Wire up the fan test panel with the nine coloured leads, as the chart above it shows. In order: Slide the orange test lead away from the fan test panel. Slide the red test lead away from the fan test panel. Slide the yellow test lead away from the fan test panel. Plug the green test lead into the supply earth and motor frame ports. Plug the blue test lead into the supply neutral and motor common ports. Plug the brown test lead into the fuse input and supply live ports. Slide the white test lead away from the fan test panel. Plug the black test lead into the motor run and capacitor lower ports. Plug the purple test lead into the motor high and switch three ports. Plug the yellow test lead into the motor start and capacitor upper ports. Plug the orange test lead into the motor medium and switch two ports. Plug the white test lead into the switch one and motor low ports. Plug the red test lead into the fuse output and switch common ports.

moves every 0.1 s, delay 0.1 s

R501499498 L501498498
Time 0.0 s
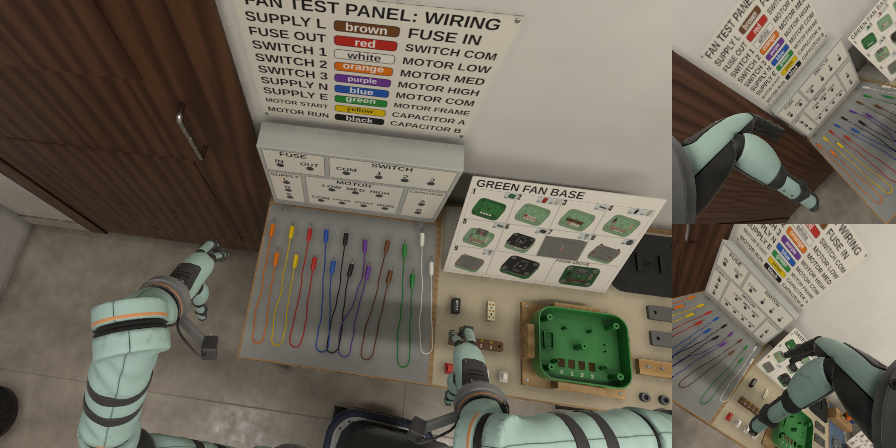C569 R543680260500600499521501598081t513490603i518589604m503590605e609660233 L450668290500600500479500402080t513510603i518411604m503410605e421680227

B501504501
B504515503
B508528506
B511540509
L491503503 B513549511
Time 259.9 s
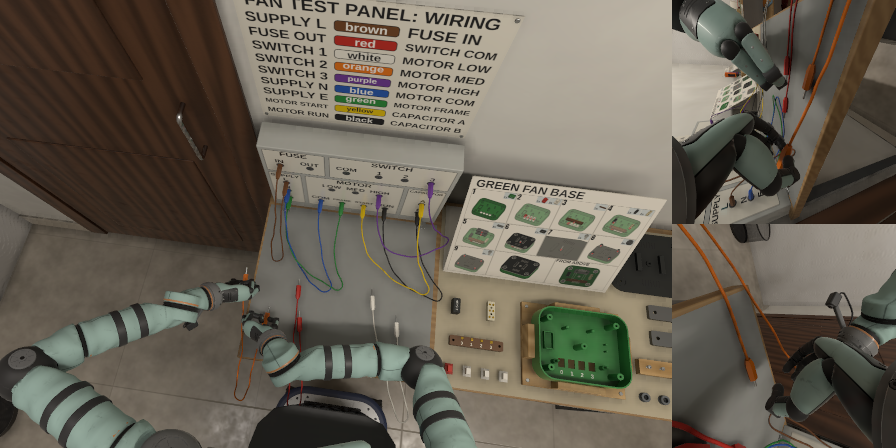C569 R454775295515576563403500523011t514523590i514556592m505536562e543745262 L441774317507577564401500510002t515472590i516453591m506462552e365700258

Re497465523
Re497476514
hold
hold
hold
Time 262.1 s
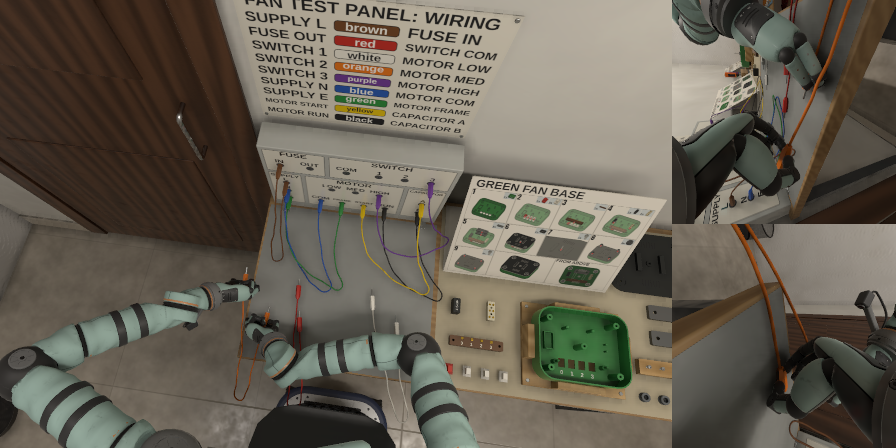C569 R453787295515576563403500524006t515527590i515553592m505536562e541737268 L441775317507577564401500510002t515472590i516453591m506462552e365700258

Ri501495500
Rt500501500i501495500
Rt500500499i501497498 Lt501492496i501507496
Rt501508495i502490494m500500498
Rt502515491i503484490m500500497
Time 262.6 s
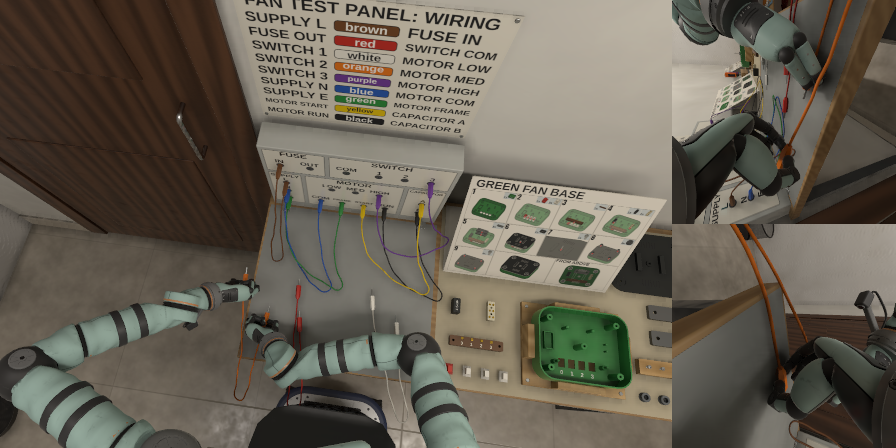C569 R453787295516576563403500524002t515528590i516549591m505536562e541737268 L441775317507577564401500510002t515472590i516453591m506462552e365700258

Rt502518490i503484490
Rt502518490i503483490m500500497
hold
Rm500500497
Ri503483489
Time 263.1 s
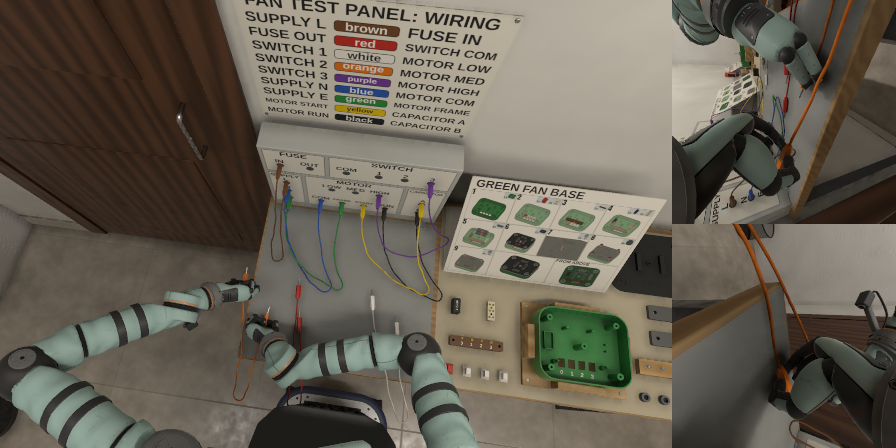C569 R453787295516576563403500524000t515529589i516548591m505536557e541737268 L441774317507577564401500510002t515472590i516453591m506462552e365700258

hold
R501499499m500500497 L500498499
R501494500 L501494499
R502487500 L502489499
R503477501t502514492i503486492m500501498 L502483499
R504468502t501510495i501490495 L502475500
R506460505t501507496i501493496e507479512 L503468501
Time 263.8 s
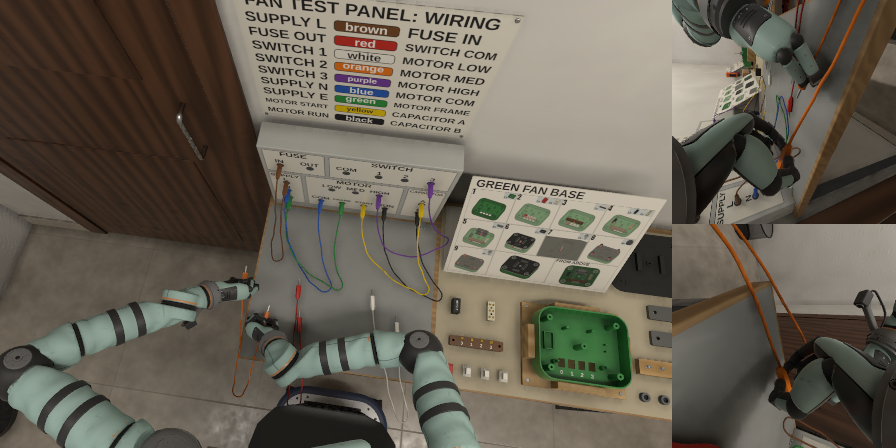C569 R454780296516576563403500524000t515529590i515548591m505537553e543733270 L441769318507577564401500510001t515472590i516453591m506462552e365693258

R508454508499500500500t501508496i502492495m500501499e509473514 L503463502499500500500
R510450510498499500500t501510495i502490494e511471513 L504460503
R511448512498499501500t501513493i502488492e513469513 L504459504498500500500t502490495i501509495
R512448513498499501500t502514492i503486491 L504459504i501508495
R512449513t502516491i503485490m500500501 L505458504499501500500i501509495
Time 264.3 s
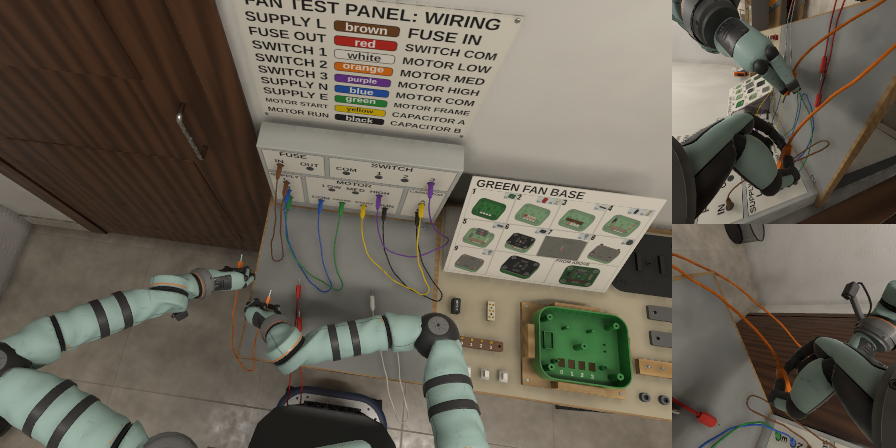C569 R458754302514578561403500523001t515529589i517548591m505538552e549717278 L442748320507578563401500510001t515472590i517453591m506462552e367676256

R512449513499499500500t502518489i502483488 L506458503498501500500t501488494i501510494
R513449513498499500500 L506459503t501486492i501512492
R517451514498499500500 L510461504498500500500t501487493i501512493
R523455515498499500500t502515491i503485490 L515464505t501492496i502507496e509487508
R532462514498499501500t501512494i502488493m500500499 L525470505499501501500e513487516
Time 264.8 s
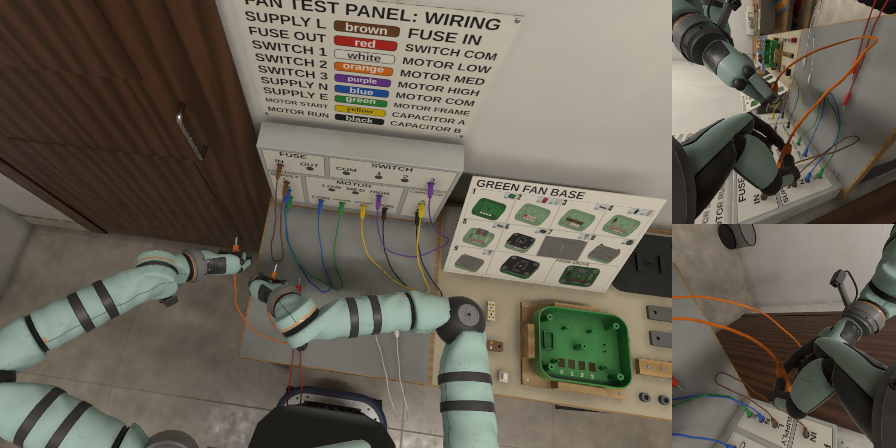C569 R466727310512580558402500520000t515530589i516548591m505538553e558699280 L446727322507580560401500511001t516471590i516453591m506462552e368670254

R541469513498499501500t501509496i502491495 L533477505498501501500i501507496e518489524
R548480513t501508496i502492495 L540487505498500500500
R551489512498500500500t501510495i501490494 L545494505499500500500
R552494510498499500500t502512493i500488492 L547498504499500500500t501490495i502509495
R552496509498499500500t502514492i501486491 L547499504499500500500t500488494i502510494
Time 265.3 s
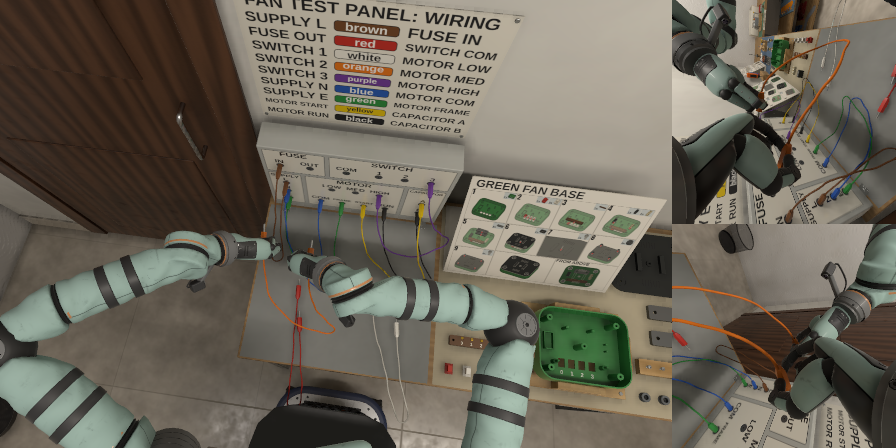C569 R491715317510582556402500518001t515530590i516548591m505538552e581695273 L466719326507582557401500512001t516471590i516452591m506462552e382664270

R553498509t502516491i503485490m500500501 L547501504t501486493i502512493e539490529
R553498510498500500500t502517489i504483488 L548502504499501499500t501485491i501514490e542491527
R552500512497499500500 L547506506498501499500t502483490i501516489e544499527
R549503515 L545513510498500500500i503516488
R540508519498499500500t501516491i503485490 L537524515499500500500
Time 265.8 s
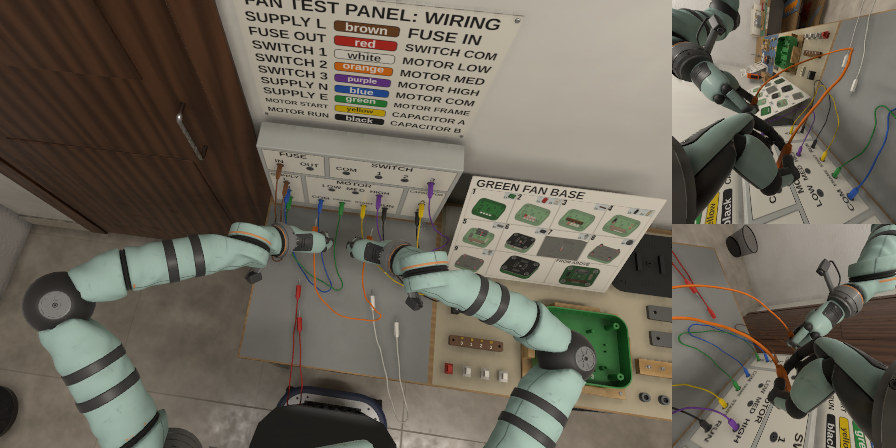C569 R517715322508584553401500517000t516530589i516548591m505538553e597697263 L490721329507584554401500513001t515471590i516452591m506462552e400660282

R531513523t501516490i504484489 L529534519499501500500
R520516525499500499500t501517490 L519540523498501499500
R511517526499500499500 L511543525
R506518528498499500500 L508543527499500500500
R506516531 L508539529499500500500
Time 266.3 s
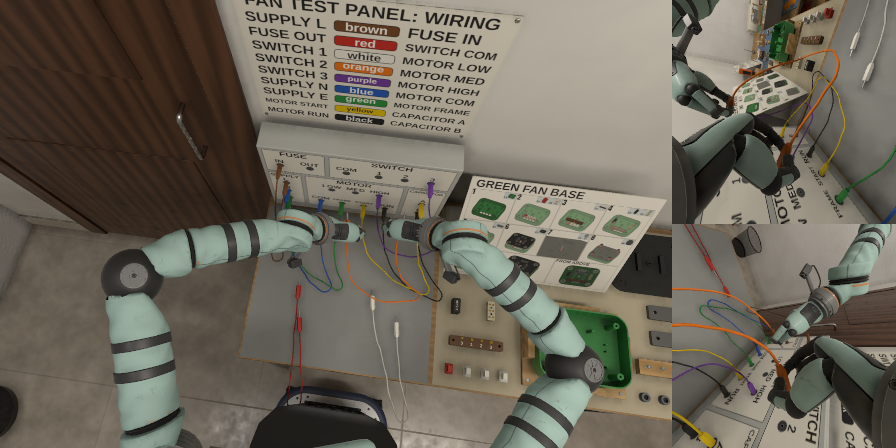C569 R533724337507586550401500515000t516530589i515548591m505538553e598704262 L506742342507586550401500514000t516470589i516452591m506462552e420679295

R506513531500500500500 L507531530
R504509528500500500500 L505521528500500499500
R502504522 L503512521
R500500514 L500505514
R499498506 L499501507501500500500
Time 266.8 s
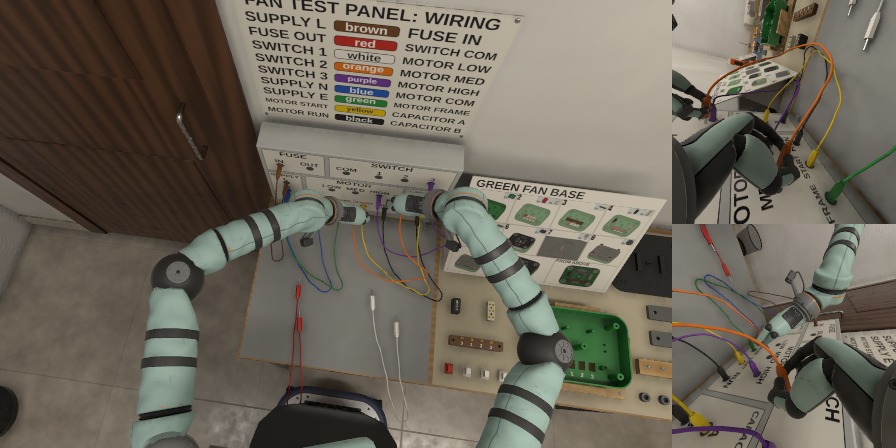C569 R536730352506587548401499514000t516530589i515548591m505538553e590706267 L509755356507587548401500514001t516470589i516452591m506462552e427695297

Rt500515491i503485490
Rt500511494i503488493m500500499 Lt501485491i503515490
Rt499507497i501492496 Lt501489494i503511493
Rt499506497 Lt500493497i502508496m500499499
Li502507496
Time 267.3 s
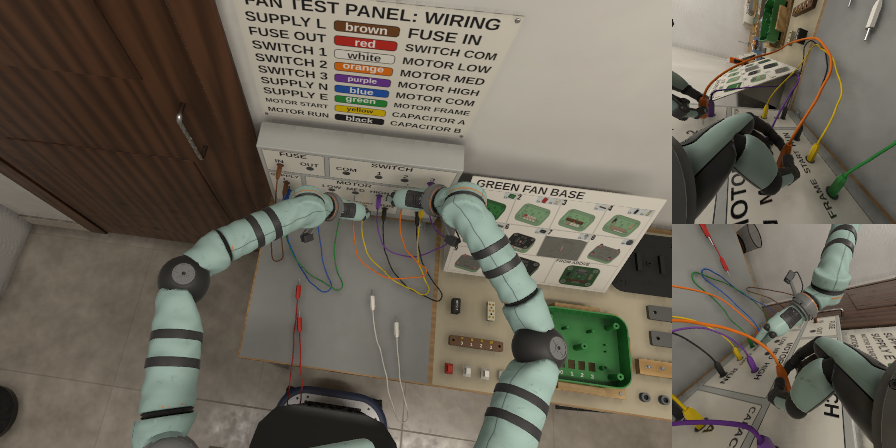C569 R536730354507587549401500514001t516529590i515548591m505538552e589706268 L509755358507587549401500514001t516471590i515452591m506462552e429697297

R498498499t500507496 L498498498t500493497m500500501
hold
R498498498 L498498499
hold
hold
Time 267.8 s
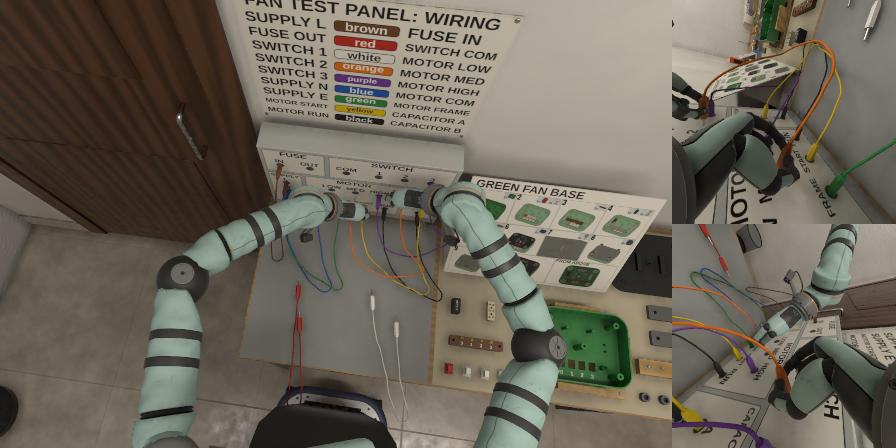C569 R536730354507587549401500514001t515529590i515548591m505538552e589706268 L509755358507587549401500514001t515471590i517452591m505462553e428697297

hold
hold
R499500501 L500499500
R498501504 L501499501
R498501504 L501499501
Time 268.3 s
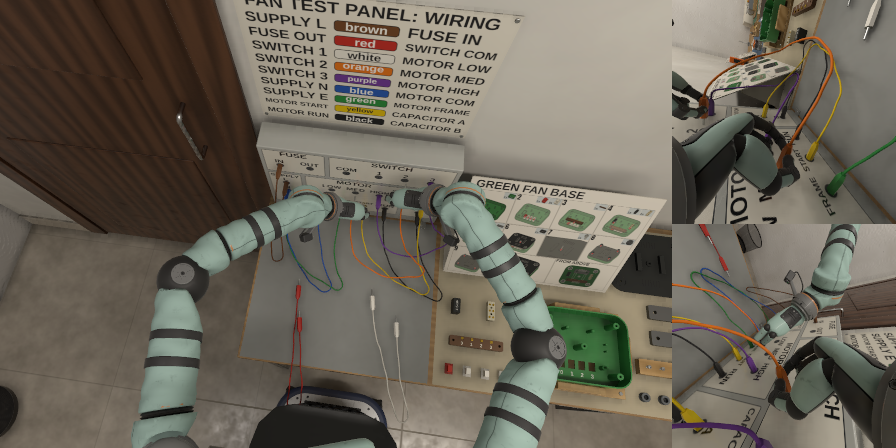C569 R536731354507587549401500514001t515529590i515548591m505538552e588706268 L509756358507587549401500514001t515471590i517452591m505462553e428697297

R499499502 L500498502
R500498502 L500498502
R500498503 L500498503
R500498503 L500498503
R501498503 L500498503t501492496i500508495
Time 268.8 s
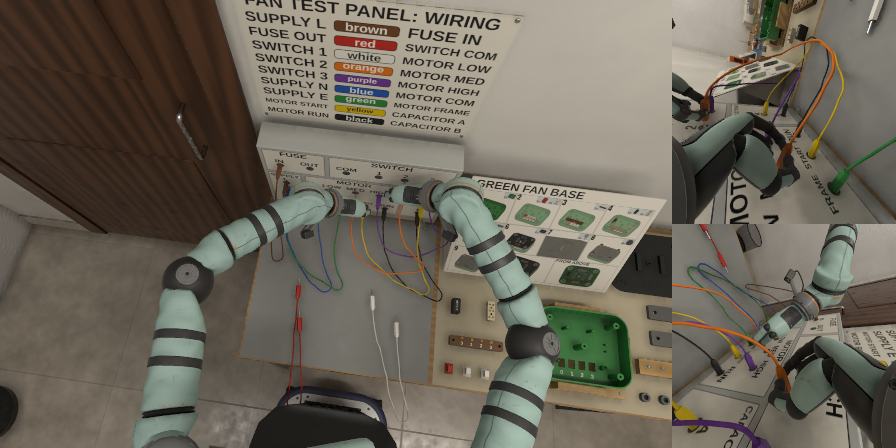C569 R535731357507587549401500514001t515529590i515548591m505538552e585706270 L510756360507587549401500514001t515471590i517452591m505462553e431699297

L499498503t501490495i500510494
R500499501 Lt501488494i501512493
Lt500486493i501514492
Lt501484492i501515490
Rt501510495i502491494m500500501 Lt501483490i502517488
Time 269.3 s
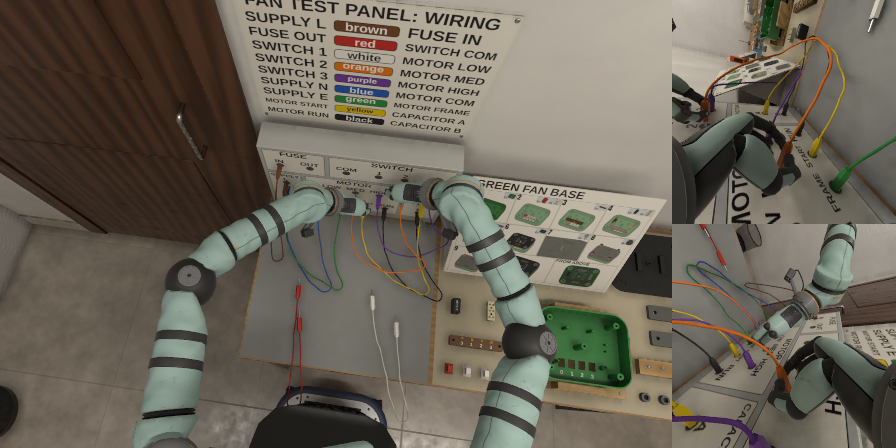C569 R536731358507587549401500514002t515529590i515548591m505538552e585706271 L510755361507587549401500514001t516471589i517452591m505462553e431700297

Rt500508497i501492496 Li503517488
R500498502t501509496i502492495 L498499499t501482490i504518487
R501497504t501511495i502490494 L498498494
R501498505t501513493i503488492 L498498492t501486493i503515490m500500499e497495500
R501499504t501514492i502486491 L498498493t500491496i502512493
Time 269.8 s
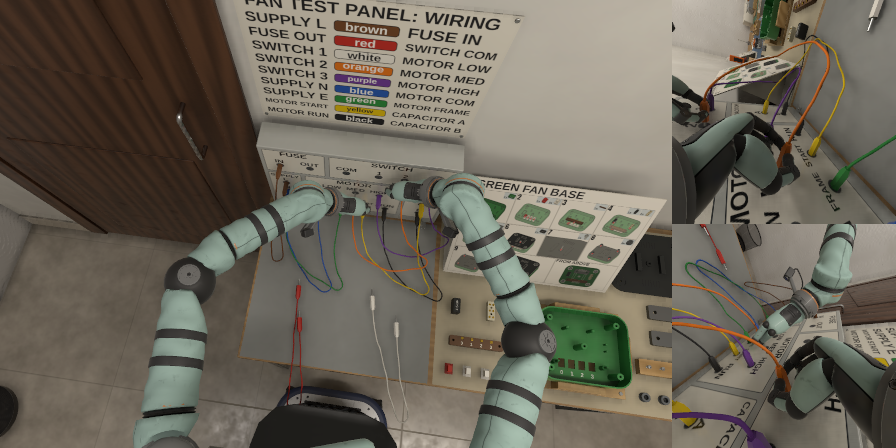C569 R536731359507587549401500514001t516529590i516548591m505538553e584706271 L509756360507587549401500514000t516470589i516452591m505462553e430699297

Rt501516491i503485490 Lt500493497i502510494
Rt501518489i504483488 L500499498
hold
Rt501517490
hold
